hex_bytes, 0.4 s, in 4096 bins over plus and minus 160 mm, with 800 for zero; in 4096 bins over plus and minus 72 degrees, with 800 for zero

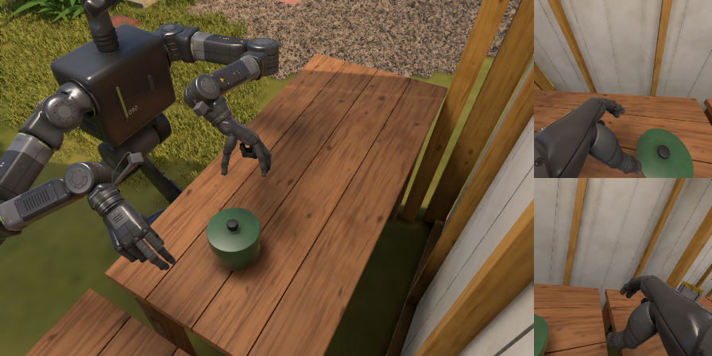R -244 705 442, 48 87 -15, 44 -38 -81, 73, tips 15 3 124, 24 91 126, 6 91 125, -10 40 66, -22 39 60. L -76 700 676, -2 87 -49, -100 0 5, 88, tips 15 5 125, 24 -98 126, 7 -98 126, -10 -40 66, -21 -39 59. Base. Camera 1792, -2 73 68, 100 3 0

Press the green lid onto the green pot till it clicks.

done
